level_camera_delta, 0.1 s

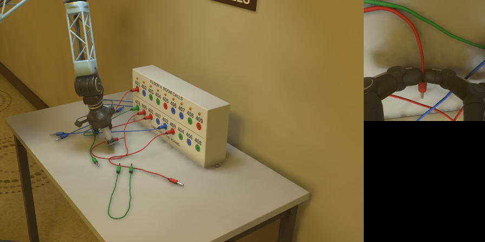R -277 874 1611, 23 96 17, -39 -7 92, 0, tips 0 -15 156, 30 107 169, 0 8 159, -30 106 172. Base. Camera 888, 1 43 90, 100 -3 0

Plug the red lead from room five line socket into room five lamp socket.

R480486493499498500500t500507496i500492504m500487493r500499500 B500500500
